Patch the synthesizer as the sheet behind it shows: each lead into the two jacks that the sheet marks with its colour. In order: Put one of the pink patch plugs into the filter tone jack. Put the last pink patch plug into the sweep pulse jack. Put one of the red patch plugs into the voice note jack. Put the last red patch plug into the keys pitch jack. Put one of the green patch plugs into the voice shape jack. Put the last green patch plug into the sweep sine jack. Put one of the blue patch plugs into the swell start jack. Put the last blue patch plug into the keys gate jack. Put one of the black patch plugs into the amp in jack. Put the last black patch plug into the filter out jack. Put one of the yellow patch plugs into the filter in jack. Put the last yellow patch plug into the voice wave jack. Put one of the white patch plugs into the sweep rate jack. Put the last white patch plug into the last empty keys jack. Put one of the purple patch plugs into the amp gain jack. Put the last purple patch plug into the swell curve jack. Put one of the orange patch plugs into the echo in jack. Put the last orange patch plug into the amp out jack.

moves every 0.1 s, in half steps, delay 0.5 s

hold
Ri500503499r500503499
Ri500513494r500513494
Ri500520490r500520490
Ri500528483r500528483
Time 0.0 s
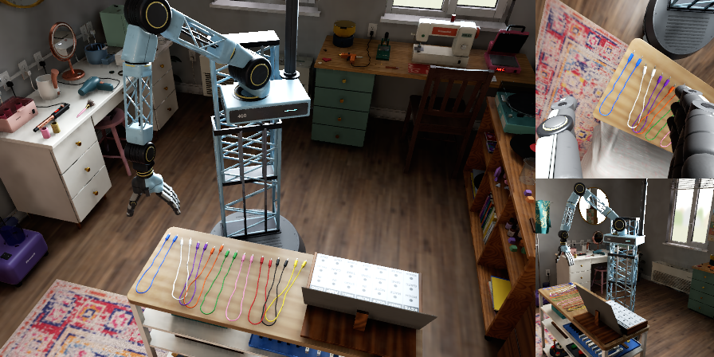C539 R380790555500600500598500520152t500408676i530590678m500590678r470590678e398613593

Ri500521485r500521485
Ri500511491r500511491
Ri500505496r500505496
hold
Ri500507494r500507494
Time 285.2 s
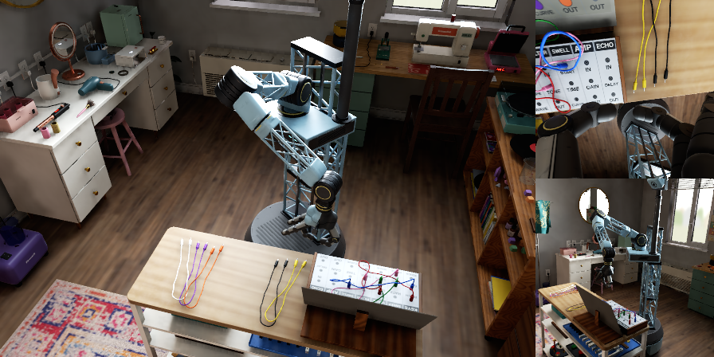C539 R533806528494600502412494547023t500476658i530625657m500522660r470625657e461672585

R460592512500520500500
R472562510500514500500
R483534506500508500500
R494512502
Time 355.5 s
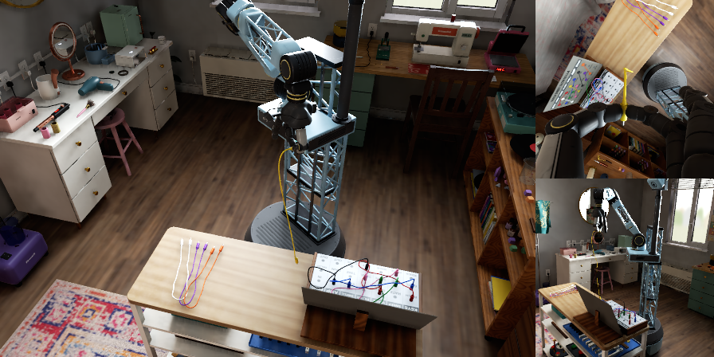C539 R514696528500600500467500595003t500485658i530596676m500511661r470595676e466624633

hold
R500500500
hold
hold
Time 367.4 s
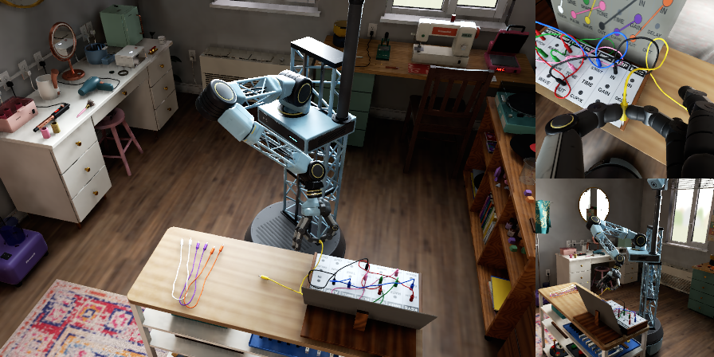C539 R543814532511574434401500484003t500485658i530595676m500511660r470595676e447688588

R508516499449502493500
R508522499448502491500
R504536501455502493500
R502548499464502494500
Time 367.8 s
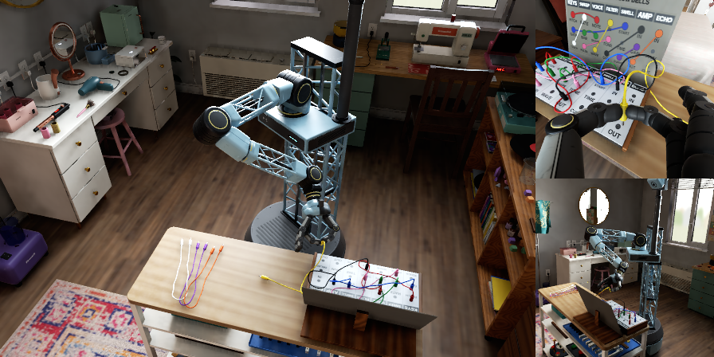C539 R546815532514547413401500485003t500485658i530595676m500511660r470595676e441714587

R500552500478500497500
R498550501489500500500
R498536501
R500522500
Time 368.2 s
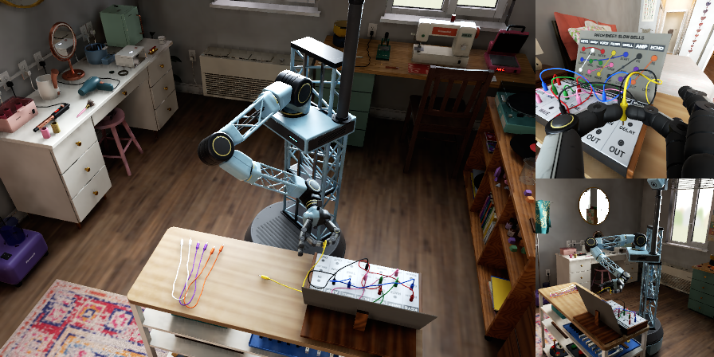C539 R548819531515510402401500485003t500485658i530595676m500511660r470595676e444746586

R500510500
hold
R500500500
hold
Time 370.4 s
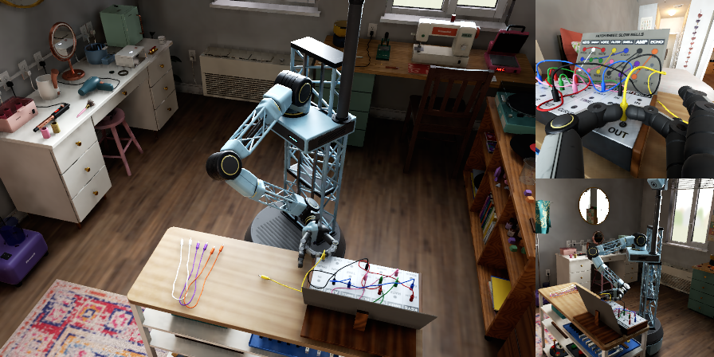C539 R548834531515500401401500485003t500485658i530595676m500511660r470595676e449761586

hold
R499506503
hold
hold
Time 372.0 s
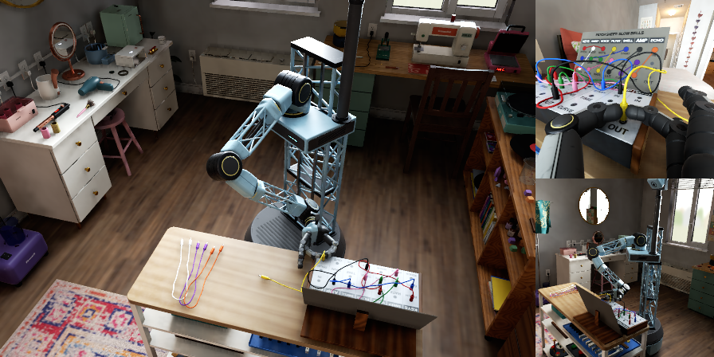C539 R548835531515500401401501485003t500484658i530595676m500511661r470595676e449762586

Ri500517491m500508500r500516491
Rt500496499i500517491r500517490
Ri500516490r500515490
Ri500514490r500511492
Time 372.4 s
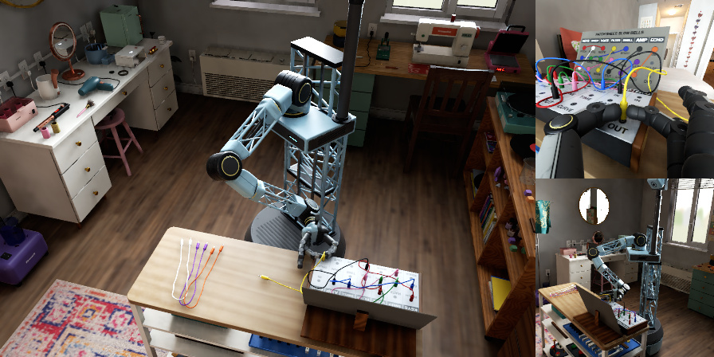C539 R548835531515500401401500485006t500483658i530595676m500512661r470595676e449762587

Ri500510492r500509494
R500500500504500501500i500506495r500506495
R500500500509500501500t500501501i500503497r500505496
R499498498520502503500
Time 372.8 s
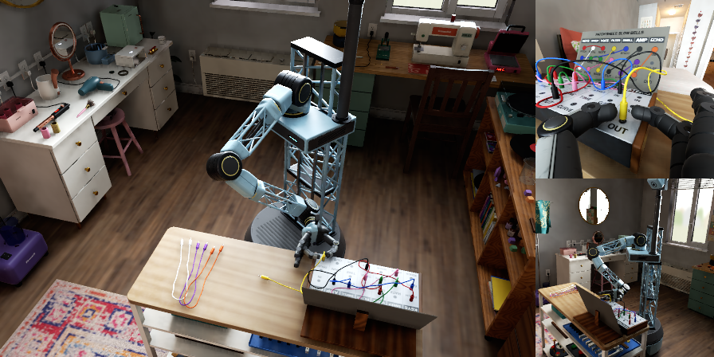C539 R548835531515500401401500485021t500477658i530614666m500521661r470613666e449762587

R501498497532502506500
R501498497541502507500i500504497r500504496
R499496498545500507500
R499496498548500508500i500503497r500504496
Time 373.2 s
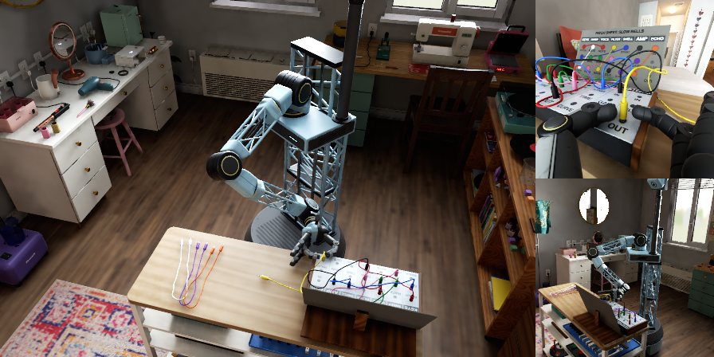C539 R548836531515502401401501485021t500477657i530624658m500521661r470622659e449761587

R499496498548502508500r500503497
R501498497548502508500
R501498497548500508500
R501498497548500508500
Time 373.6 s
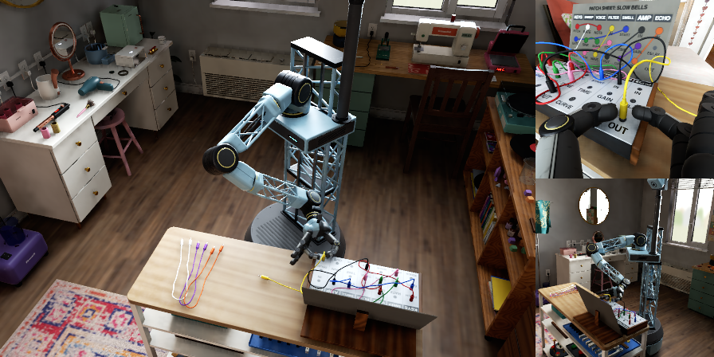C539 R548836531513526404401500487020t500477658i530623658m500521661r470622660e446753586

R501496497546500509500r500503497
R501496497546500509500
R499498498546502509500
R499498496543502508500r500503497
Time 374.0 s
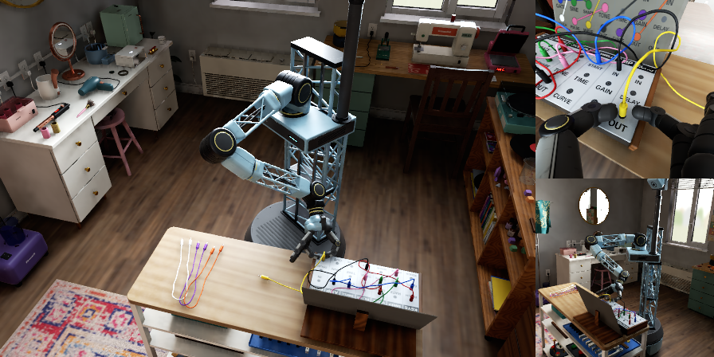C539 R548836531510557419401499488020t500477658i530625656m500521661r470621660e445734583

R501498496541500509500e550422484
R499498496539500509500r500503497e544442486
R499498496539500507500r500503497e528478490
R501500496539500507500r500503497e510512492
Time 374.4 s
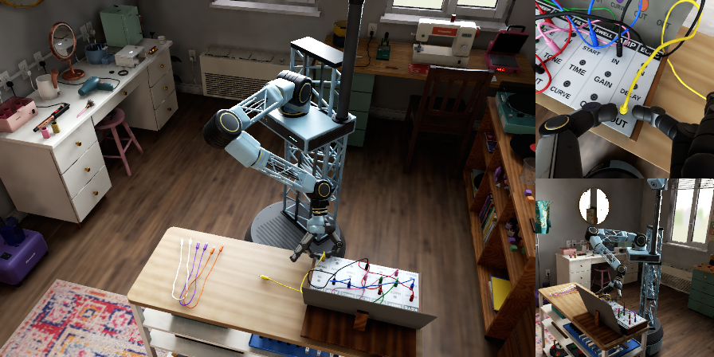C539 R548836531505581441401497487020t500477658i530625656m500521661r470620661e451713579

R499500496539500507500r500503497e509524490
R499500496539500507500
R499500498530500506500r500505496
R500500500518500504500
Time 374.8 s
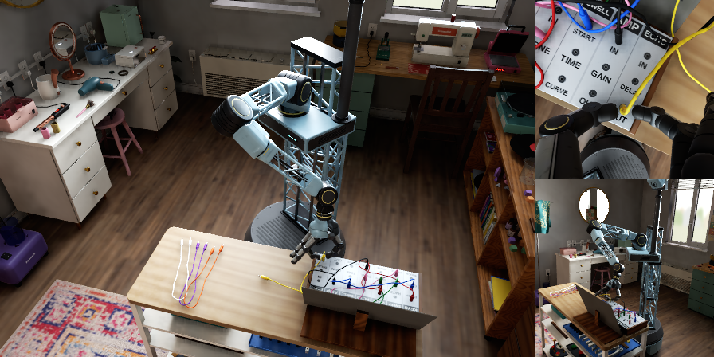C539 R548836531500594467401495487020t500477658i530625656m500521661r470618663e461697575

hold
R498500501503500501500r500505496
Rr500505496
hold
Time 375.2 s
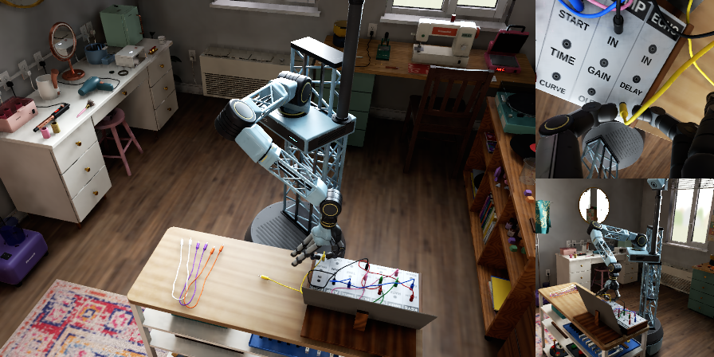C539 R548836531495600495401494486020t500477658i530625656m500521661r470616664e465700573

hold
Rr500502498
hold
hold
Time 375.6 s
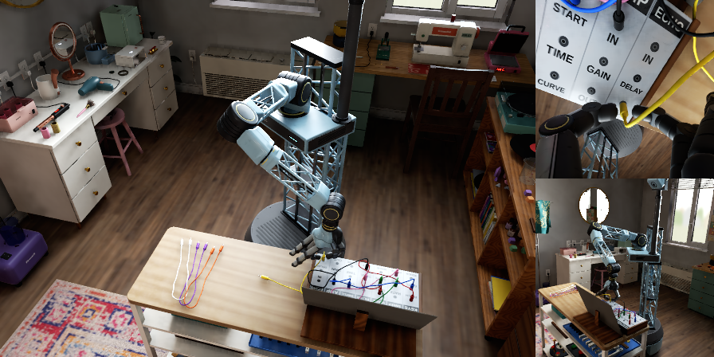C539 R548836531494600499401494485020t500477658i530625656m500521661r470622660e466701572

R498500501
hold
R498498501t500502500m500497500r500502498
Rt500505500m500494500
hold
Rt500504500m500494500
R500500500t500499500m500494500
Rm500498499
Rt500505497i500497502m500491495r500501499
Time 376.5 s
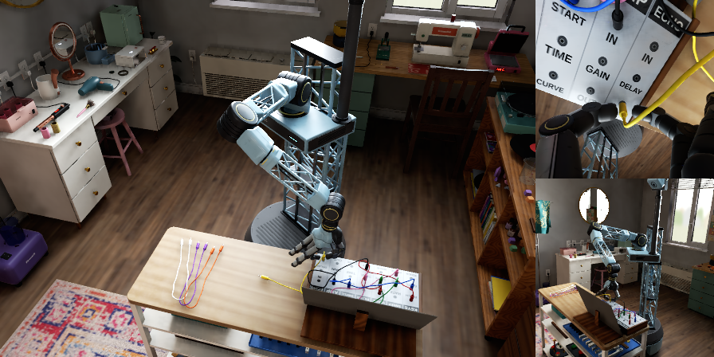C539 R548836531494600499401494485019t500478658i530625656m500520661r470623659e466701572

Rt500513492i500493506m500481487r500498501
Rt500520487i500493506m500472479r500495504
Ri500492506m500472479r500493506
Rt500520488i500492506m500471480r500494504
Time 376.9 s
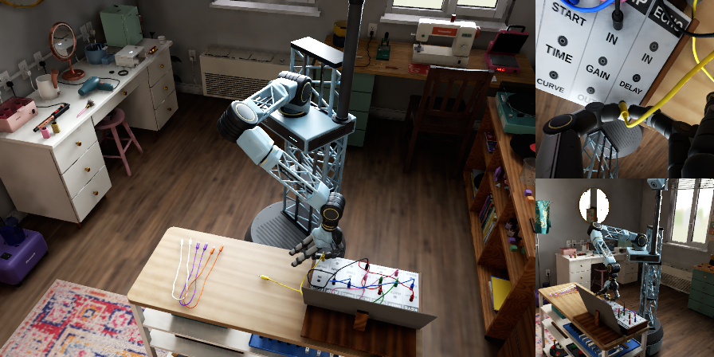C539 R548836531494600499401494485010t500481658i530625656m500514661r470622659e466701572

R498494501i500492506r500495503
R498490501i500492505r500496503
R500484500t500520487i500492505m500471479r500493504
R500480500i500492505
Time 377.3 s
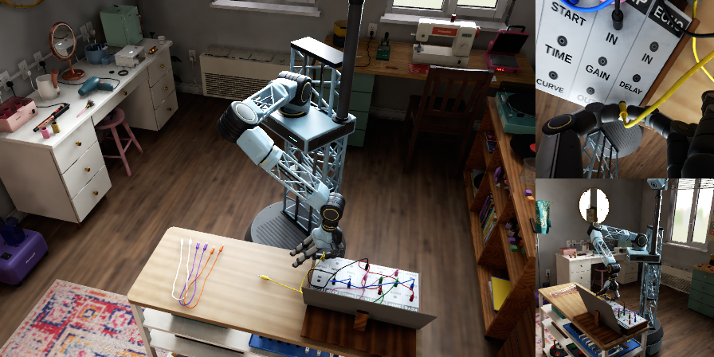C539 R548836531494600499401494485006t500482657i530620661m500511659r470617664e466701572

R500480500i500492505r500497502
R500474500i500492504r500496502
R500452500
R501428502500502500500i500496502r500498501e489458517
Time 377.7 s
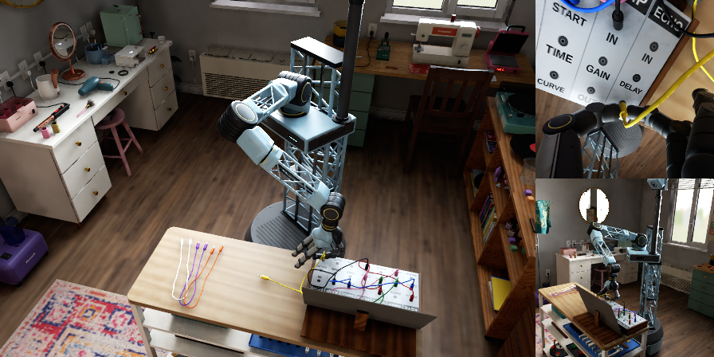C539 R548835531494600499401494485005t500483657i530608669m500511660r470610669e466700572

R500414500500506500500i500497501r500497501
R506414494500518500500
R524430479500538500500
R547450460500556500500r500496501
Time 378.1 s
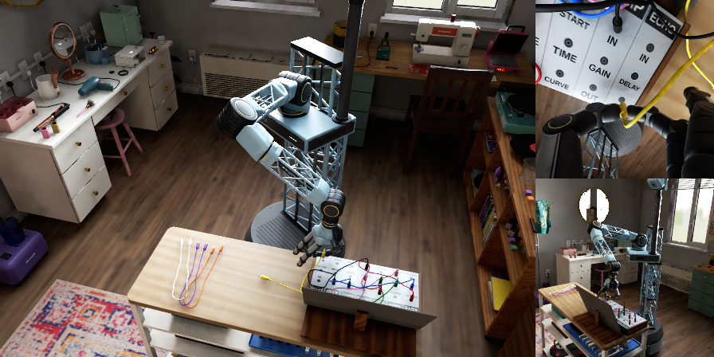C539 R548831531494600499401494485005t500483657i530600674m500511660r470604672e465698573

R571474436499568503500
R589492422499574503500
R598500416498574501500
R597500414496568501500
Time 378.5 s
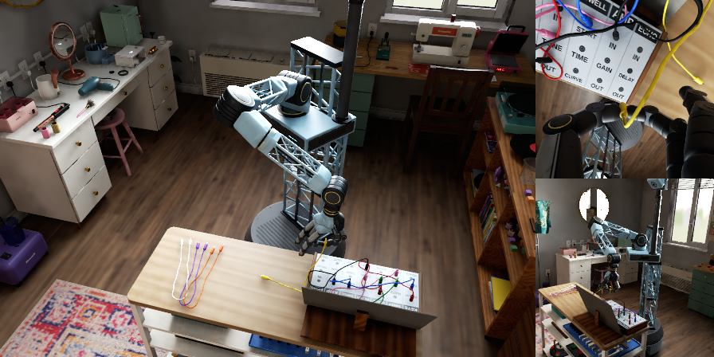C539 R548814530494600499401494492005t500483657i530595676m500511660r470599675e464687577

R594500413496556501500
R590508419498538501500
R570524435498520501500
R546544456
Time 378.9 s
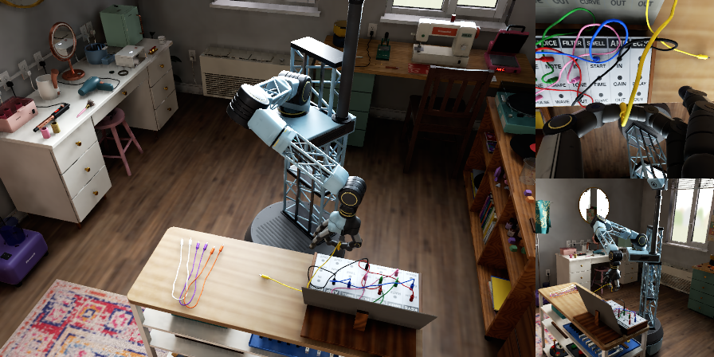C539 R562807518493600501408493539005t500483657i530595676m500511660r470595676e479686571

R522564479
R506576494
R497578499
R496566501t500521487m500469477
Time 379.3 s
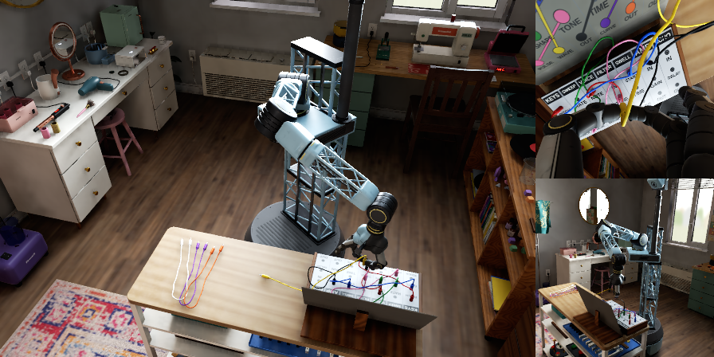C539 R582808500493600504432492573005t500483657i530595676m500511660r470595676e502694562

R498542501
R499522503
hold
hold
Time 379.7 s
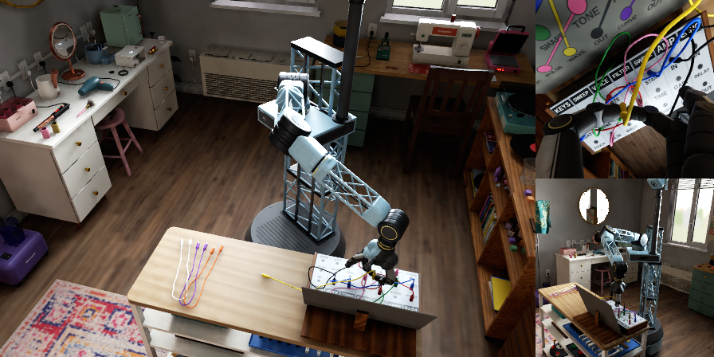C539 R589823494492600504434492575005t500483657i530595676m500511660r470595676e513708558

hold
R499508503
R499512504
R496516506
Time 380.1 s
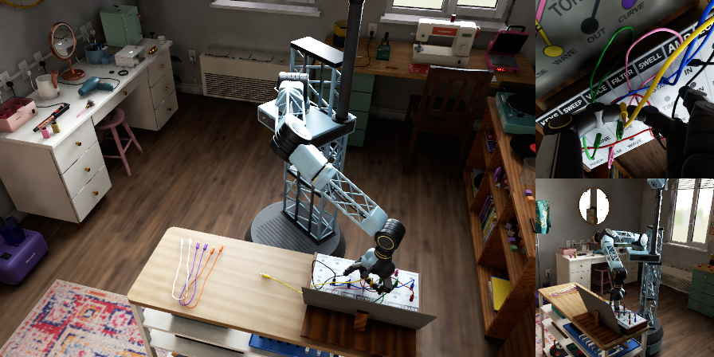C539 R589830494493600503434493575005t500483657i530595676m500511660r470595676e513711558

R490516508498500501500
R482512509
R476506511500498500500
R474502509
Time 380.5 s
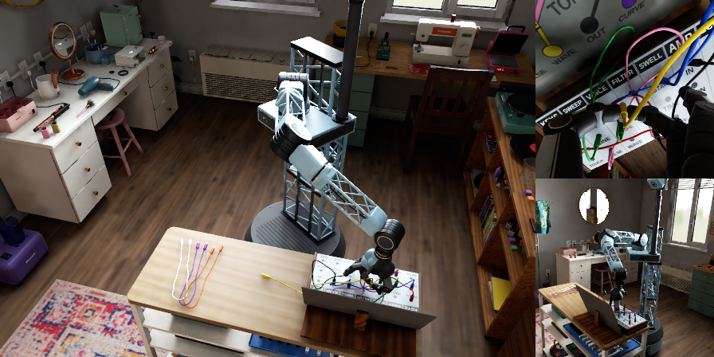C539 R589831494493600503434493575005t500483657i530595676m500511660r470595676e513712557

R474500509
R474498509500500500500
R476500509
R481500500
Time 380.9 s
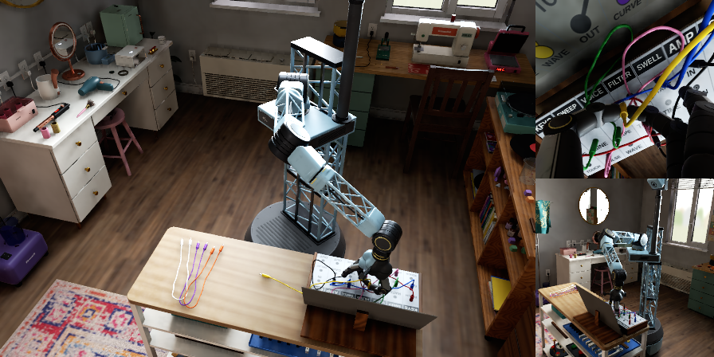C539 R586834495493600502435494575005t500483657i530595676m500511660r470595676e510712558

R491500493
R502500487
R509500484
R516498490
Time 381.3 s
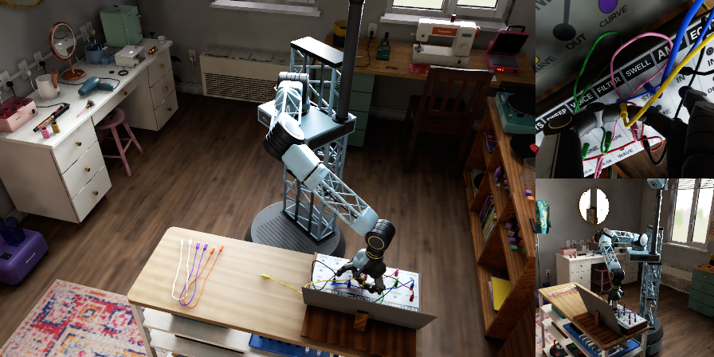C539 R582834497493600502434494575005t500483657i530595676m500511660r470595676e506710558

R518498498
R513496506
R507496508
hold
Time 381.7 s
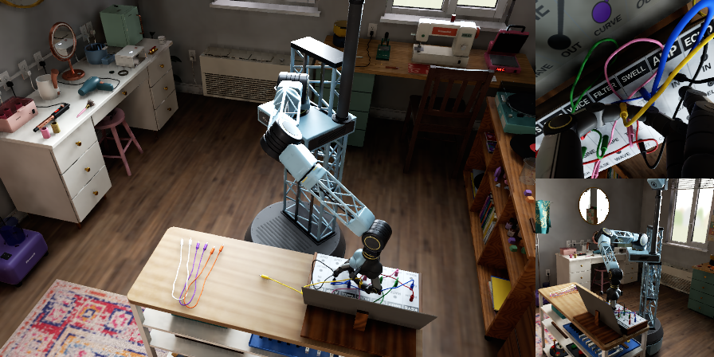C539 R580834495493600502434494575005t500483657i530595676m500511660r470595676e506711558

R501498502
hold
hold
hold
